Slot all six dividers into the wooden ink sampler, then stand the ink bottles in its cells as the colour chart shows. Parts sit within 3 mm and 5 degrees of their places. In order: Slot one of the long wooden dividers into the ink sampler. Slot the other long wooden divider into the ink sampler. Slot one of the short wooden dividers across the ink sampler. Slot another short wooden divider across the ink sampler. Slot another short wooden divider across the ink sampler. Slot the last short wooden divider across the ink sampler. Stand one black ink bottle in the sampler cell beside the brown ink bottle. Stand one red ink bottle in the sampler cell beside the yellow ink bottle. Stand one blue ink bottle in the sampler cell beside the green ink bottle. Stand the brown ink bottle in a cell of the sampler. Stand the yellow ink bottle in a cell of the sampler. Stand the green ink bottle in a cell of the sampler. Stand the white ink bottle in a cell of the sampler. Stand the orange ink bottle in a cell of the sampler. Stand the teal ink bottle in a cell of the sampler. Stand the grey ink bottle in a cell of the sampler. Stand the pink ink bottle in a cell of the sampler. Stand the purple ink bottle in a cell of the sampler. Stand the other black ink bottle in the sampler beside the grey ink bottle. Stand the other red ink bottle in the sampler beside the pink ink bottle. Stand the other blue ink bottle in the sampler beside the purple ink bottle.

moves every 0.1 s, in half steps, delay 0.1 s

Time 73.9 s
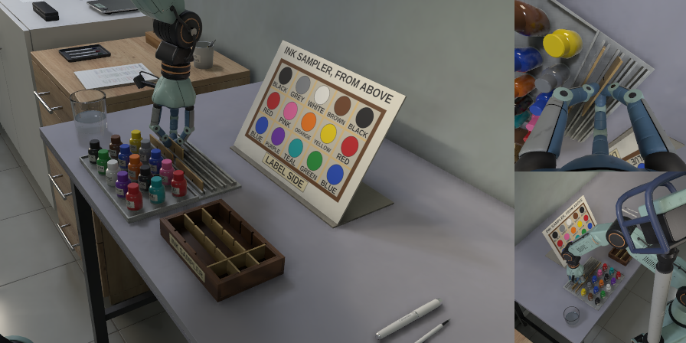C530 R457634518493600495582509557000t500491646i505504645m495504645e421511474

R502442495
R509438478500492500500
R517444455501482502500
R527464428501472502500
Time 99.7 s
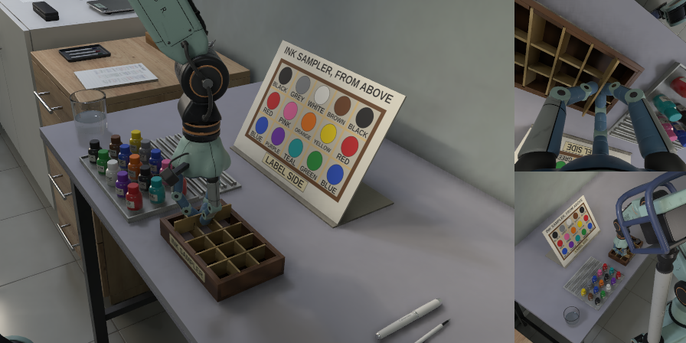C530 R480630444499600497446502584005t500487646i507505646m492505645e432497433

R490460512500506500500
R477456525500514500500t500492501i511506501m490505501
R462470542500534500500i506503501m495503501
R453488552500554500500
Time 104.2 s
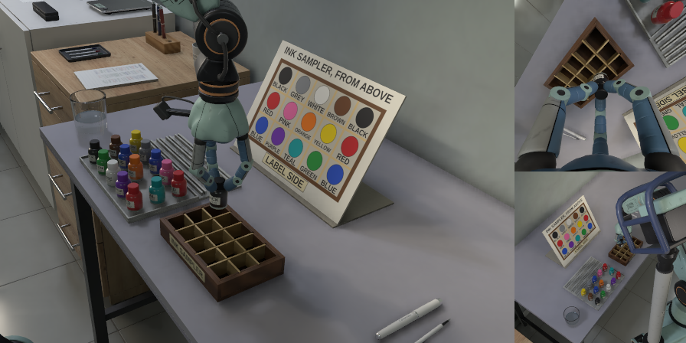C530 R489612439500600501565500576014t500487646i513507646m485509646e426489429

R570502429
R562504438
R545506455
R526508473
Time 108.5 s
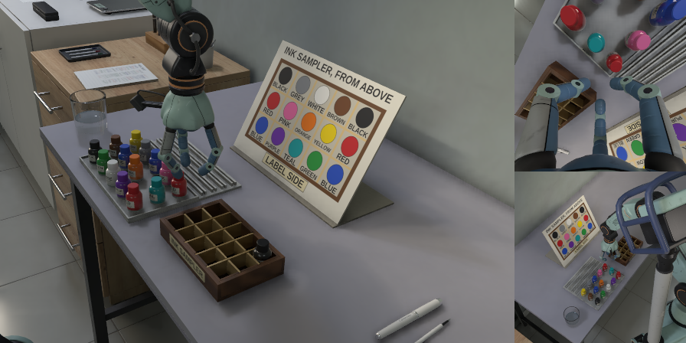C530 R471621469500600500565500576035t500475646i522512646m478513646e424490443

R477512530
R492508512
hold
R500500500500498500500
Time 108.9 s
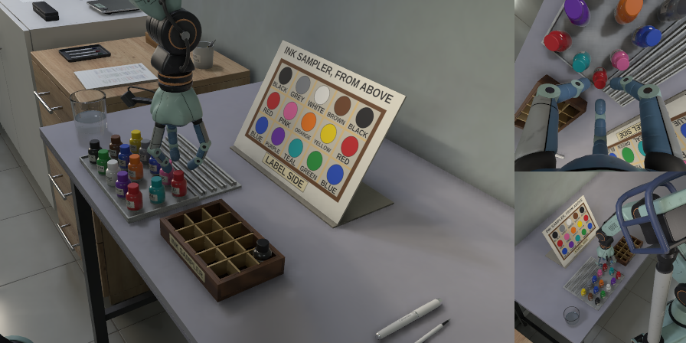C530 R467622474500600500565500576035t500475646i522512646m478513646e422490448

hold
hold
R500512500t500504500i496498500m503498500
R500526500
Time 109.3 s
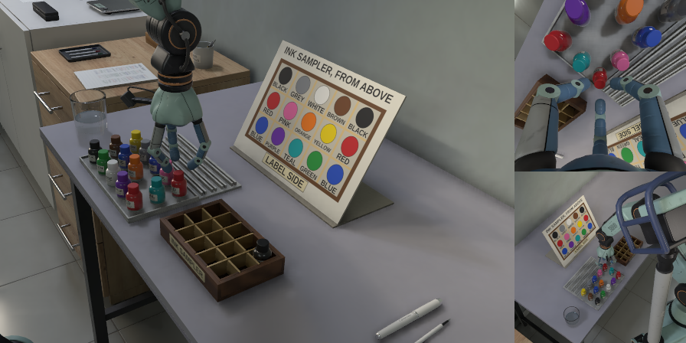C530 R467623474500600500565500576034t500475646i522512646m478513646e422490448

R502530499t500504500i496498500m503498500
R502526499t500504500i496498500m503498500
R500516500t500504500i496498500m503498500
R500510500t500504500i496498500m503498500
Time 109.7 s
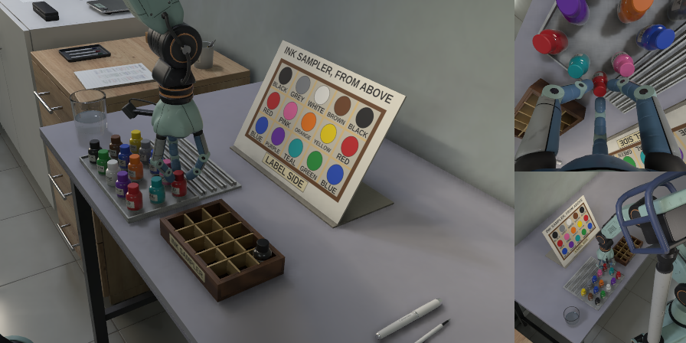C530 R467629474500600500565500576024t500480646i517510647m482510646e425494449

Rt500504500i496497500m503498500
Rt500504500i496497500m504498500
Rt500499500i500499500
R500498500t500503499i496498498m503498499
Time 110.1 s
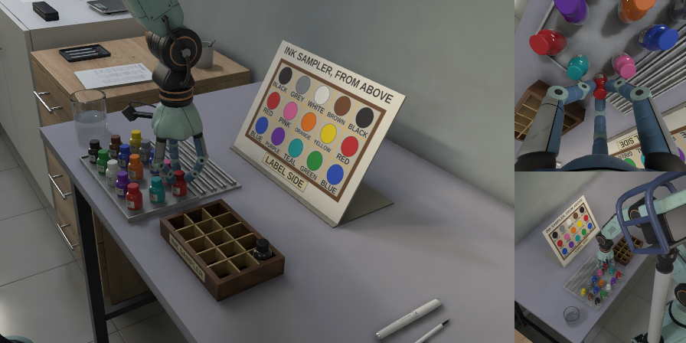C530 R467629474500600500565500576018t500484647i514508647m484509647e426495449

R500490500t500508496i489494494m509495495
R500480500t500510495i487493493m510494494
R500460500m510494494
R500444496
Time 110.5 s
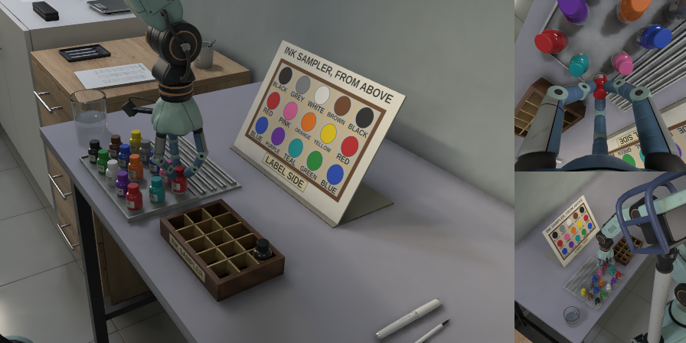C530 R467626474500600500565500576015t500485646i513507646m485508646e425493449

R510438481t500508497
R522440462
R535462438
R547484419t500508496i489494494
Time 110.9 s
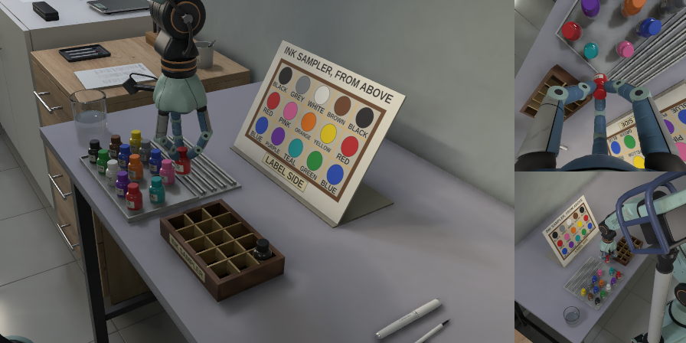C530 R470613468500600500565500576015t500484646i513507646m485508646e420486444

R553496412
R553500408
R550500411
R551500408
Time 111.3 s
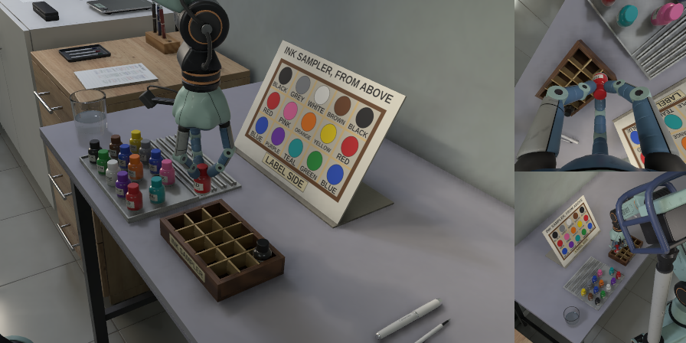C530 R481612449500600501565500576015t500485646i513508646m485508646e423486434

R551500408
R552500410t500509496i488493493m511494494
R548502412t500508497i489493494m510494495
R545502419
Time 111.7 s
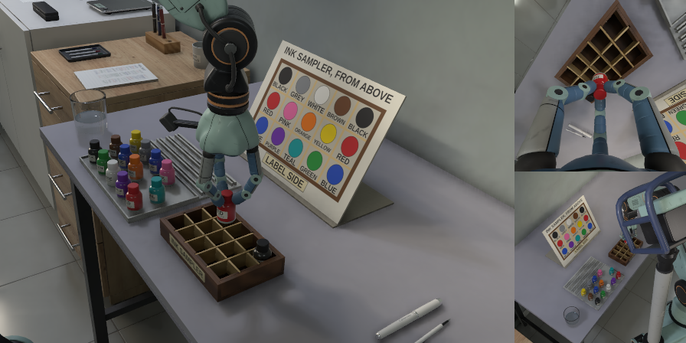C530 R493612429500600501565500576015t500485646i513507646m485508646e428491425

R534506443t500508496
R521508464i489494494
R511508483
R502506495
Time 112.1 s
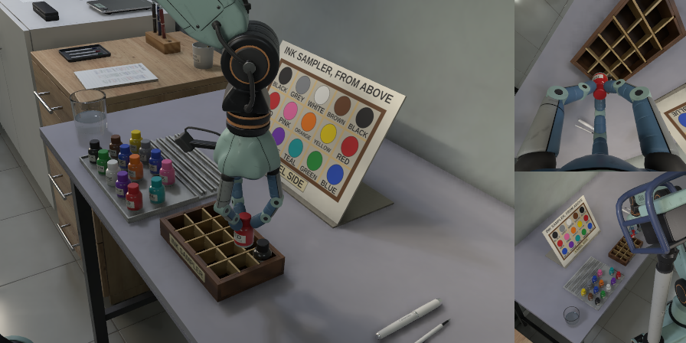C530 R499614418500600501565500576015t500485646i513507646m485508646e432496419

hold
R500500500
hold
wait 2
R498516501
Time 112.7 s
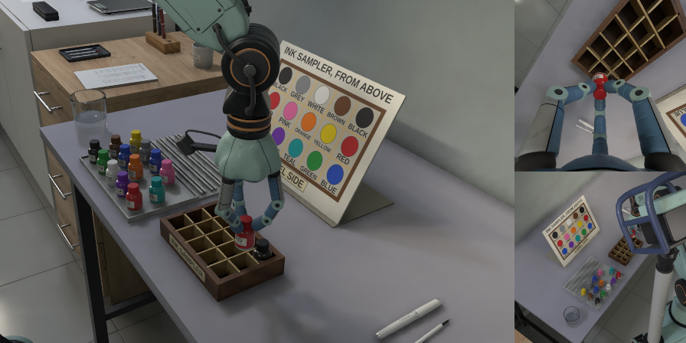C530 R499614418500600500565500576015t500485646i513507646m485508646e433496418

R498534501
R498546501
R500548500
R500544500
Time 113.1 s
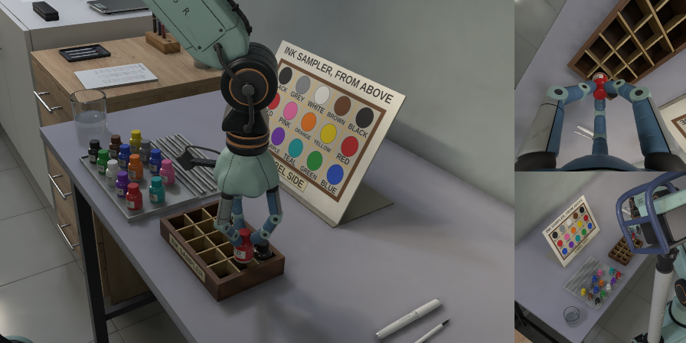C530 R499622418500600500565500576015t500485646i513507646m485508646e435499418

R500532500
R500520500
R500512500
hold
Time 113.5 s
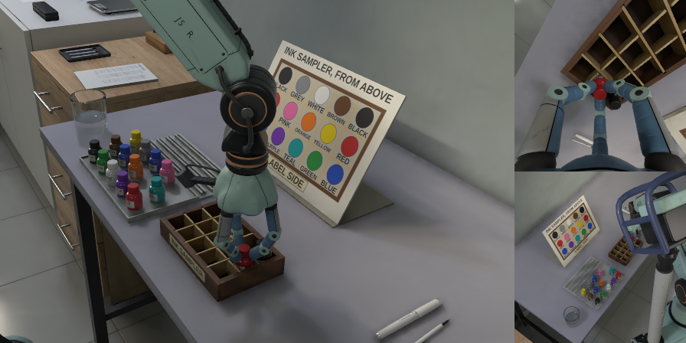C530 R499629418500600500565500576015t500485646i513507646m485508646e438504418

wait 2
R500502500t500504498i495497497m505497497
Rt500501500i499500500m501500500
R500498500t500498500i502501500m498501500
R499494498t500496500i503502500m496502500
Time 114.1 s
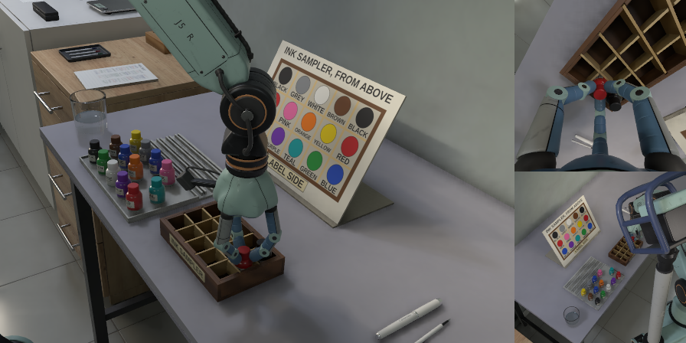C530 R499629418500600500565500576017t500484646i513508646m485508646e438505418

R500480500t500492500i508505500m493504500
R497466503t500492500
R488464519t500495500m497502500
R477468541m499501500
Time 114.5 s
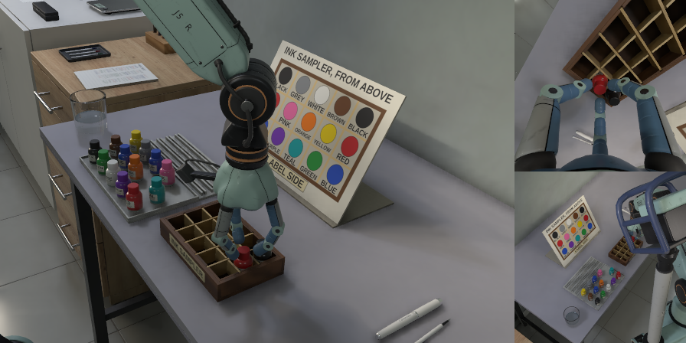C530 R499625418500600500565500576031t500476646i520512647m479512646e437502418

R460480566i501500500
R450492583
R447498592
R447500592
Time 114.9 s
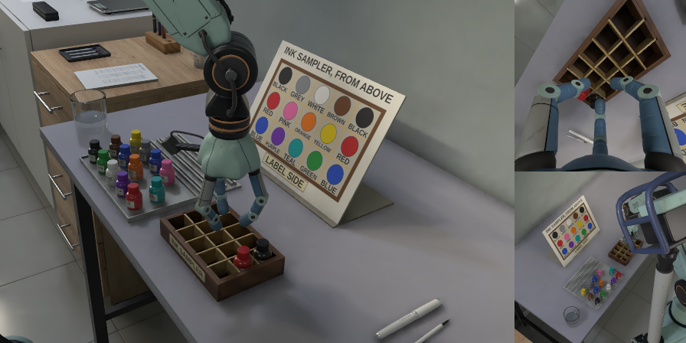C530 R491620431500600500565500576035t500475646i522513647m478513646e432495425

R444502591
R445500593
R445500593
R446500590
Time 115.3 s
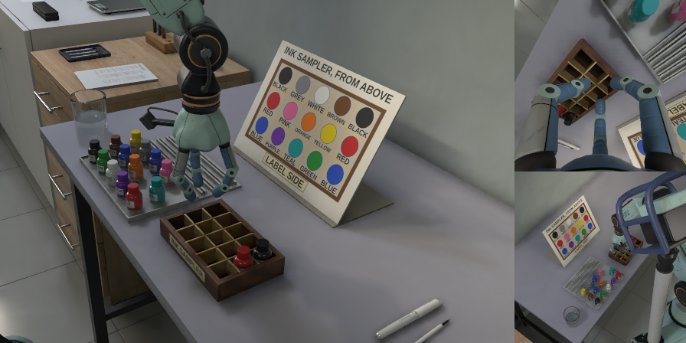C530 R479620451500600500565500576035t500475646i522513647m478513646e426490436

R444500591
R445500593
R447500592
R447500592
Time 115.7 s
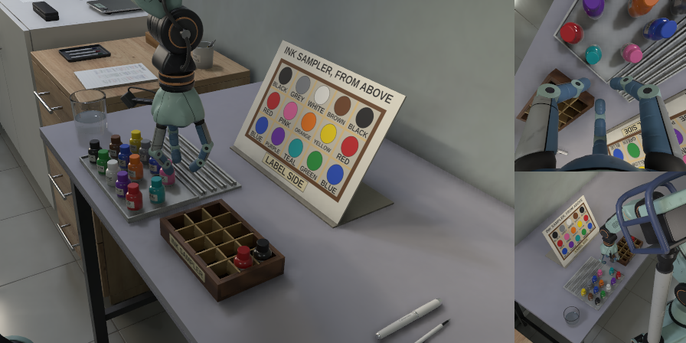C530 R467620471500600500565500576035t500475646i522513647m478513646e421488446

R447502588
R451504580
R466510557
R480514533
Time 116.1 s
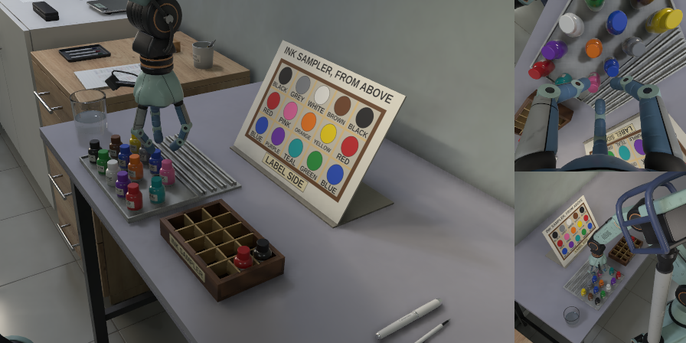C530 R455621491500600499565500576035t500475646i522513647m478513646e416489456

R492508514
hold
hold
hold
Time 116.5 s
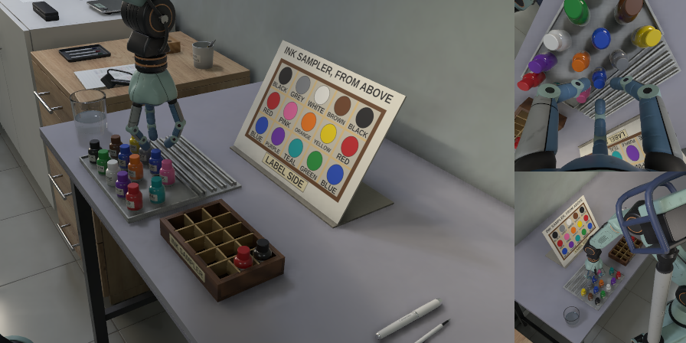C530 R452622495500600500565500576035t500475646i522513647m478513646e416490459

hold
R499514498t500504500i495497500m504498500
R499526498
R499528498t500504500i495497500
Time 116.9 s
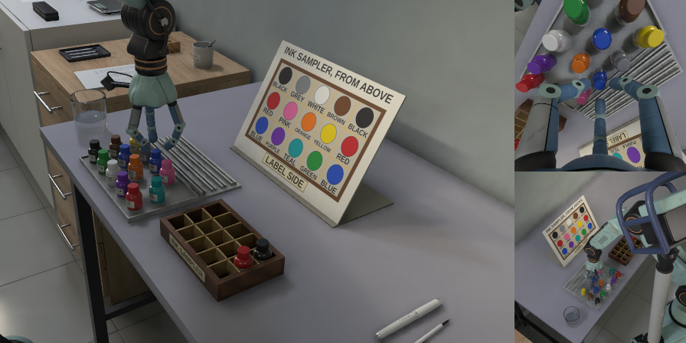C530 R452624495500600500565500576031t500477646i520511647m479512646e416490459

R500524500t500504500i495497499m504498500
R500518500t500504500i495497499m504498500
R500510500t500504500i496497500m504498500
R500504500t500504500i496498500m504498500
